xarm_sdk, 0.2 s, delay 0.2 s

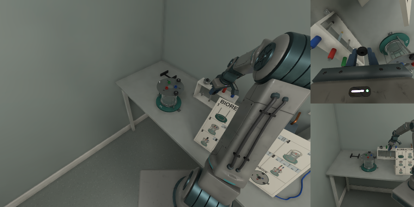R 573 -200 209, 29 7 -95, -27 96 -1, 29. Base. Camera 2 151 734, 67 0 -74, 1 -100 0
arm.set_servo_cartesian([573.2, -199.6, 208.5, -179.5, 17.7, -164.0])
arm.set_gripper_position(222)
base.move(0.0, 0.0, 0.0)

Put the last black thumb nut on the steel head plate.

arm.set_servo_cartesian([623.7, -86.0, 211.6, -179.4, 18.2, -165.3])
arm.set_gripper_position(179)
